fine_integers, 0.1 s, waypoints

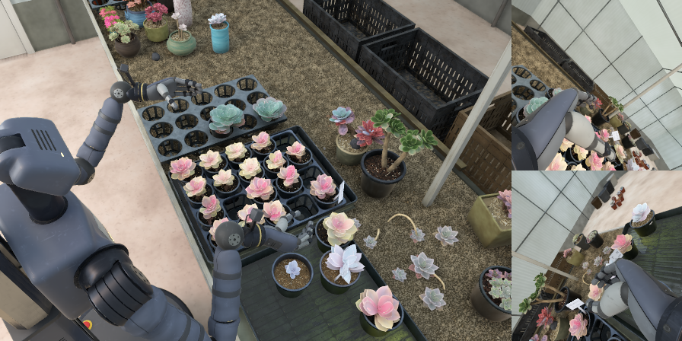R 546 -314 962, 95 17 -24, 10 -95 -29, 29, tips 15 23 125, 21 67 126, 4 69 126, -12 69 122, -28 72 109. L 574 238 1042, 21 -98 -5, -98 -21 -3, 96, tips 15 12 123, 21 -106 124, 4 -106 125, -13 -107 122, -28 -104 102. Camera 46 -668 1903, 43 47 -77, 74 -68 0
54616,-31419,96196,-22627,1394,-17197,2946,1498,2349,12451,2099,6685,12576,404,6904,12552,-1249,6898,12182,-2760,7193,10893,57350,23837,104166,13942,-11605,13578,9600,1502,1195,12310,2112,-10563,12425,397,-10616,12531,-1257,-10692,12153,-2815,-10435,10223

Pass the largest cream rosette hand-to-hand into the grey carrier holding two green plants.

55534,-31040,95134,-22794,3496,-16993,2140,1498,2649,12451,2099,6285,12576,404,6404,12552,-1249,6398,12182,-2760,6693,10893,57334,23840,104158,13933,-11603,13579,9600,1502,1195,12310,2112,-10562,12425,397,-10616,12531,-1257,-10692,12153,-2815,-10435,10223
